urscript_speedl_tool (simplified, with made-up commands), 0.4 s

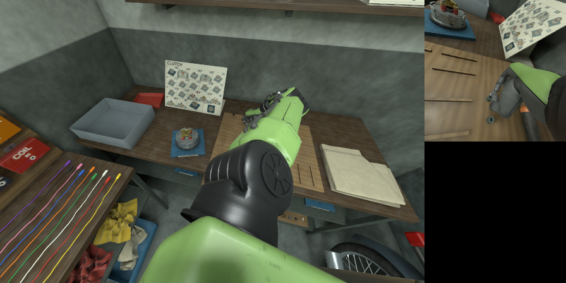R 223 629 612, -4 99 -15, -79 6 61, 0, tips 18 34 107, 19 56 108, 7 44 68, -10 42 60. Base. Head -66 52. Camera 673, 0 79 61, 100 0 0

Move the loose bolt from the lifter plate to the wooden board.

speedl(in_tool([-0.003, -0.002, 0.001, -0.01, -0.01, 0.05]), a=5)
rq_move(255)
set_thumb([0.000, 0.000, 0.000])
set_index([0.000, 0.000, 0.000])
set_middle([0.000, 0.000, 0.000])
set_ring([0.000, 0.000, 0.000])
set_base([0.000, 0.000, 0.000])
set_head([0.00, 0.00])
